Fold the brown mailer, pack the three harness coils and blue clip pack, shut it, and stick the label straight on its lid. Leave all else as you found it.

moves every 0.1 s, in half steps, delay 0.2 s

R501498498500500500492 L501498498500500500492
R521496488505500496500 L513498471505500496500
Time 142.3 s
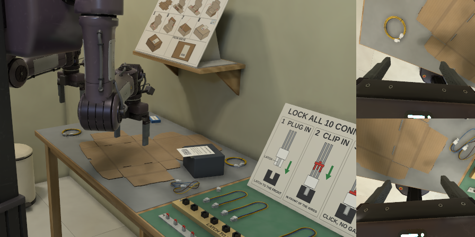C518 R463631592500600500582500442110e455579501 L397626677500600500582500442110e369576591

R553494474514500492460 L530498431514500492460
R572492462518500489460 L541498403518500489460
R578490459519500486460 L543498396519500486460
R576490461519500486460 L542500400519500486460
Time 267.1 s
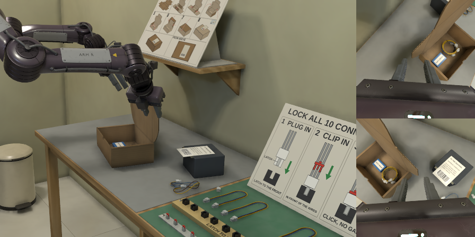C518 R481613608520578559594501466036e403553526 L445613694556578472457499410037e333558694

hold
hold
hold
R502514513 L508516496
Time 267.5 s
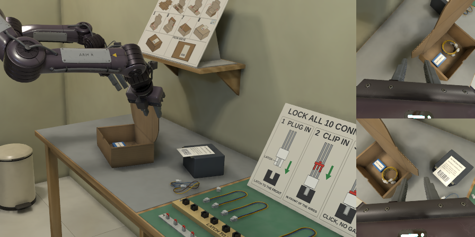C518 R480613608521578559594501466036e403553526 L445613694556578472457499410037e333558694

R503530527501500498500 L516534491
R506536530 L521538489503500499500
R509534529501500498500 L524534487
R507534528501498496500 L524534486501498498500
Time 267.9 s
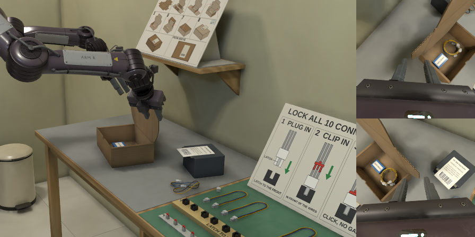C518 R482619612521578559594500466036e404554531 L448619693556578473456500410037e337558692

R506532525501498496487 L522530487501498498486
R500518513 L508518490
R490504503500502500480 L495504492501500498479
R484496498 L484496490
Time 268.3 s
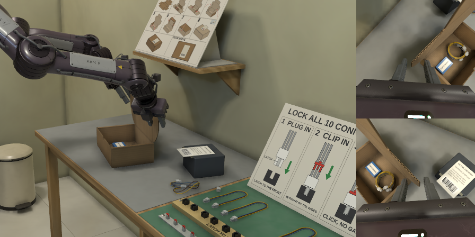C518 R483626618521577560595499467036e405554538 L453626690557578473457500410033e341557689

R476496496500500500474 L480496486500500500491
R474498497 L481498482
R471500502500500500471 L483498477500500500494
R469498510 L487498472
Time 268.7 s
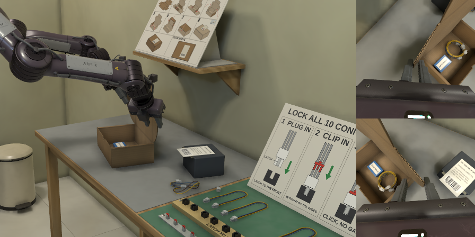C518 R480625617522577559594499466026e403556534 L450626688557578474457501410012e337560689

R473500509500500500487 L489498477
R485498505 L491498484498500499495
hold
hold
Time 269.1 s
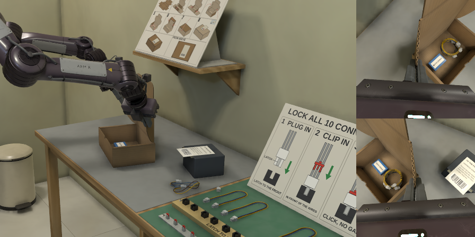C518 R475625618522577559594499466002e400558532 L448626684557578474458501409003e334562688

R494498504500500500500 L498498493501500498500
R489498507500512500500 L498498489501488498500
R484498509500528500500 L495498483498472499500
R479498511502542501500 L494498476498458499500
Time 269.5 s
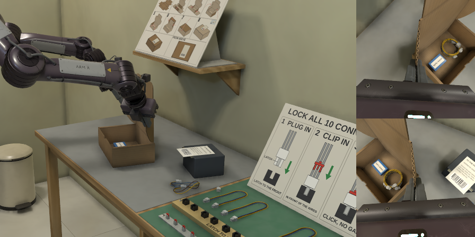C518 R475625618525577558592499462002e398560531 L448626684559578477462501407002e331564688

R477498515502552501500 L493498474498448499500
R477500517502556501500e464528510 L497498473499444497500
R481500518502558501500 L501498473499442497500
R484500522502558501500 L503498474498442499500
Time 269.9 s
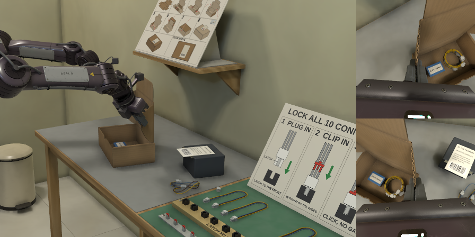C518 R471625621545577545571499430002e389567529 L446625679563577500499501400002e323571680

R485500522502556501500 L504500476498444499500
R488500521502552501500 L506498479499448497500
R489500517503544499500 L504498482501454496500
R486504508506528489500 L497502486504472489500
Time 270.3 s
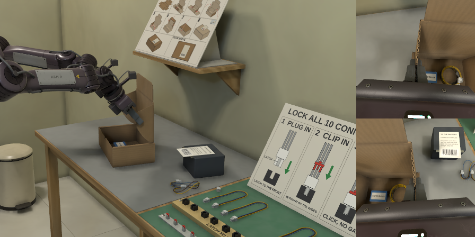C518 R468625625560577522535500406002e386570538 L448626674558577527542500409002e327573674

R484508498509512480500 L487508489508488479500
R479514492512504473500 L478514490510496472500
R478516490514502469500 L476516489514500469500
R478520490514500467500e501500496 L479518492514500467500
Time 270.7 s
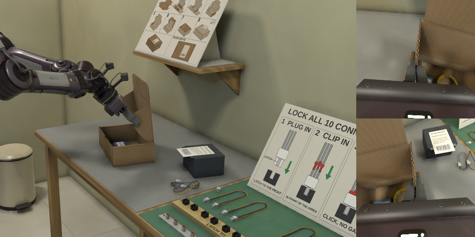C518 R465627626572567518522503403002e387569537 L446628671564567538554497416002e326572674

R480522491514500467500 L481520493514500467500
R484524492514500467500 L483520494514500467500e503506480
R484524492512500466500 L483522494514500467500e509506469
R484524490512498466500 L484522496516502468500e513510460
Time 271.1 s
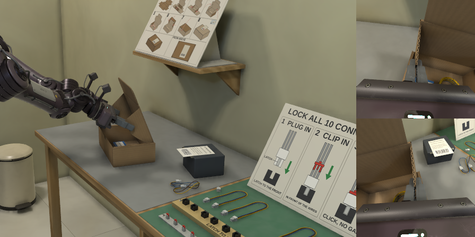C518 R461632624586544525524508403002e385570538 L442632670578544544552493415002e324574672

R485526488508494467500 L482522496517506470500e515510454
R488524487503488467500 L483520500520512475500e518504457
R492520486498486470500 L486518503522516480514e521500461
R497512490496490482500 L492510504514510490500
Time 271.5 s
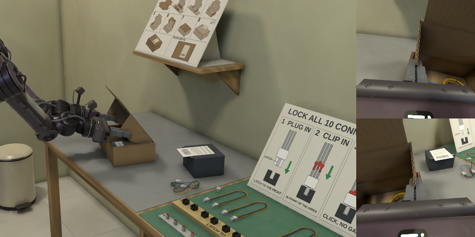C518 R458637622593519532532507405002e379573547 L438638669588519543545494411002e327575664

hold
L498498499500500500500
hold
R498498499 L496498499
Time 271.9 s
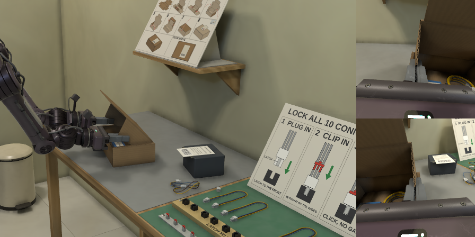C518 R458639621592513536536503407002e377574551 L438639670591512540540498409009e328575661

L494498498
L476496491
L454492485
L447492483
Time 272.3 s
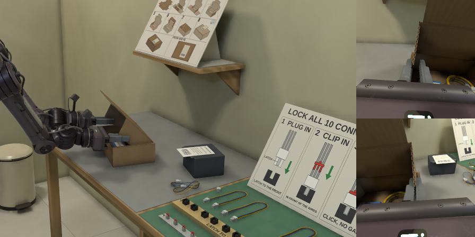C518 R458639621592513536536502407002e377574551 L436639669591513540541498409016e326576662

L449488488502502501500
L462476512510512512500e466482581
L474462537518522526500e465456632
L482450549522526534500
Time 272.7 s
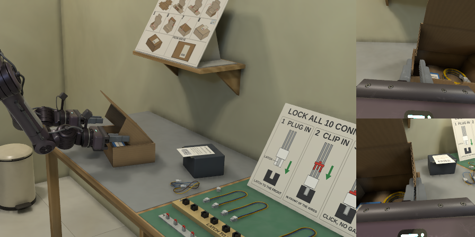C518 R458639621592513536536502407002e377574551 L425636668592515537537503407016e317575673

L487442542523530536500
L493432530525532537500
L502426518525532537513
L509422510525530537500
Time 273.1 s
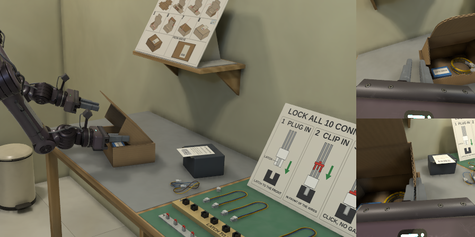C518 R458639622592513536536502407002e377574551 L422624677591535522513526404016e309558701

L512422502525530537526
L516422497523530536500e510428544
L519426494524530534535e524440532
L527438480526530535500
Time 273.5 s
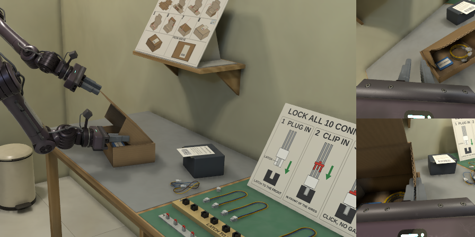C518 R458639621592513536536502407002e377574551 L424609678583554511486541410027e307545712

L535452462525530537500
L544470450524530539500
L546488444524528539500
L544498437524528539500
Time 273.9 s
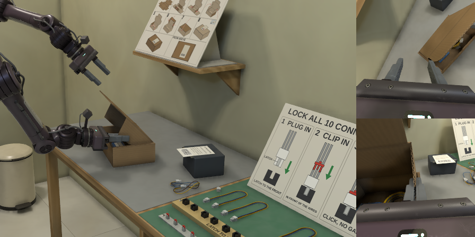C518 R458639622592513536536502407002e377574550 L432597671566575505451548428055e323538714

L543504435525530537500
L539510433527530537500
L533516433525528537500e624470400
L525524432519522528500
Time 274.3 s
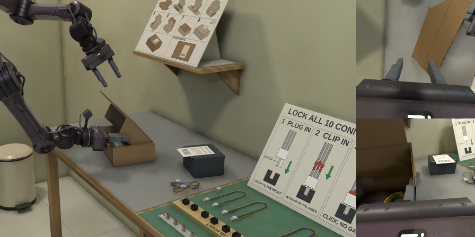C518 R458639621592513536536502407002e377574550 L442599658544590509424542451055e352537698

L519532437512512515500
L509524457504504506500
L501508485
L497500501500500500500
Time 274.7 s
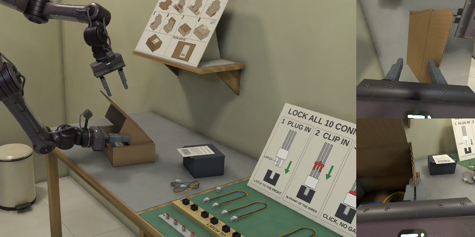C518 R458639621592512536536502407002e377574551 L447605645531594513413534464055e366535682

hold
hold
hold
L496498499
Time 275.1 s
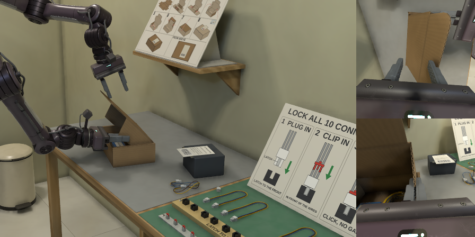C518 R458639621592513536536502407002e377574551 L447605645531594513413534464055e366535681

R496496499 L494498498
hold
hold
L492508499500502500500
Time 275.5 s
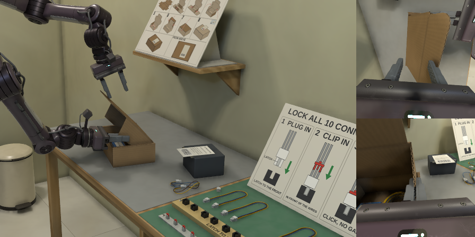C518 R458639621592513536536502407002e377574550 L446605645531594513413534464055e366535682

L488520498500504500500
L484524496
L482522496
L484524496501500498500
